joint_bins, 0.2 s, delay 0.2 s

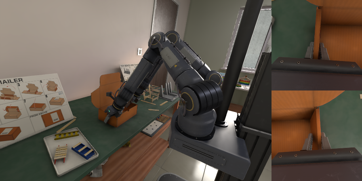R joints -32 60 -13 103 -94 22 110, 533 -38 50, 50 -6 -86, 1 -100 7, 24. L joints -39 70 -48 109 -44 -15 63, 531 179 22, 48 9 -87, -1 -99 -11, 16. Torso joints 538. Base. Camera 31 728 461, 48 -82 -30, -85 -53 9

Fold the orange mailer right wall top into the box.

127 129 128 127 134 132 124 23 128 128 128 128 128 128 128 32 128 128 128 128
